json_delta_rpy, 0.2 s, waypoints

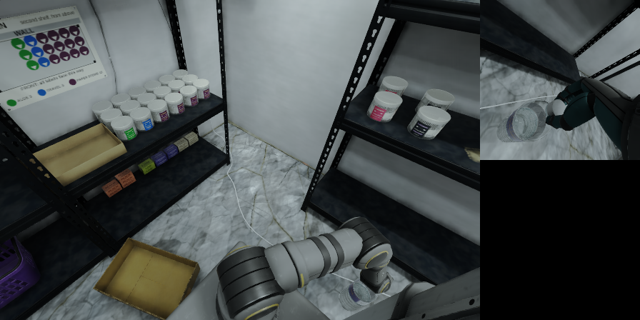R -226 -426 303, 0 0 -100, -57 -82 0, 25, tips 13 18 105, 18 56 105, 3 56 105. Base. Head -48 47. Camera -8 98 1244, 46 -51 -73, -74 -67 0

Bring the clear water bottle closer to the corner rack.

{"arm": {"position": {"x": 13.9, "y": 0.7, "z": 23.1}, "rotation": {"roll": 0.1, "pitch": -0.1, "yaw": 0.8}, "grip": 0.12, "thumb": {"thumb_x": 2.7, "thumb_y": 26.5, "thumb_z": -8.6}, "index": {"index_x": -0.9, "index_y": -17.2, "index_z": -6.0}, "middle": {"middle_x": 0.9, "middle_y": -8.6, "middle_z": -3.1}}, "base": {"forward": 0.0, "left": 0.1, "turn_left": 0.0}, "head": {"pan": -0.1, "tilt": 0.0}}
